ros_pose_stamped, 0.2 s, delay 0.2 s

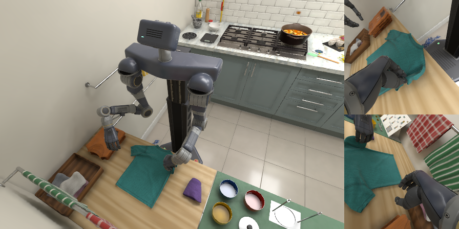R 359 -221 953, 6 6 -100, 71 70 8, 30, tips 15 24 124, 21 69 125, 4 69 126, -12 70 122, -28 72 109. L 295 133 842, 0 14 -99, 1 99 14, 0, tips 15 -38 126, 21 -51 126, 5 -50 125, -12 -47 121, -28 -49 109. Base. Camera 718 398 1899, -58 -33 -75, -43 90 -6
right_pose: {position: {x: 0.3588, y: -0.2213, z: 0.9528}, orientation: {x: 0.385, y: 0.922, z: 0.038, w: 0.017}}
right_gripper: {position: 0.0301}
right_thumb: {thumb_x: 0.0150, thumb_y: 0.0240, thumb_z: 0.1243}
right_index: {index_x: 0.0210, index_y: 0.0689, index_z: 0.1253}
right_middle: {middle_x: 0.0043, middle_y: 0.0693, middle_z: 0.1255}
right_ring: {ring_x: -0.0124, ring_y: 0.0700, ring_z: 0.1216}
right_little: {little_x: -0.0280, little_y: 0.0723, little_z: 0.1095}
left_pose: {position: {x: 0.2952, y: 0.1325, z: 0.8422}, orientation: {x: -0.004, y: -0.998, z: -0.069, w: 0.000}}
left_gripper: {position: 0.0000}
left_thumb: {thumb_x: 0.0146, thumb_y: -0.0380, thumb_z: 0.1256}
left_index: {index_x: 0.0211, index_y: -0.0515, index_z: 0.1260}
left_middle: {middle_x: 0.0045, middle_y: -0.0497, middle_z: 0.1254}
left_ring: {ring_x: -0.0123, ring_y: -0.0469, ring_z: 0.1214}
left_little: {little_x: -0.0276, little_y: -0.0486, little_z: 0.1094}
base: {forward: 0.0000, left: 0.0000, turn_left: 0.000}

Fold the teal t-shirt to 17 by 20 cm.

right_pose: {position: {x: 0.3589, y: -0.2211, z: 0.9528}, orientation: {x: 0.385, y: 0.922, z: 0.038, w: 0.017}}
right_gripper: {position: 0.0303}
right_thumb: {thumb_x: 0.0153, thumb_y: 0.0239, thumb_z: 0.1245}
right_index: {index_x: 0.0209, index_y: 0.0691, index_z: 0.1253}
right_middle: {middle_x: 0.0043, middle_y: 0.0695, middle_z: 0.1256}
right_little: {little_x: -0.0280, little_y: 0.0724, little_z: 0.1095}
left_pose: {position: {x: 0.2948, y: 0.1047, z: 0.8557}, orientation: {x: -0.004, y: -0.995, z: -0.104, w: -0.001}}
left_thumb: {thumb_x: 0.0185, thumb_y: -0.0711, thumb_z: 0.1105}
left_index: {index_x: 0.0187, index_y: -0.0325, index_z: 0.1177}
left_middle: {middle_x: 0.0049, middle_y: -0.0418, middle_z: 0.1213}
left_ring: {ring_x: -0.0122, ring_y: -0.0467, ring_z: 0.1212}
left_little: {little_x: -0.0276, little_y: -0.0485, little_z: 0.1094}
base: {forward: -0.0001, left: 0.0001, turn_left: 0.000}
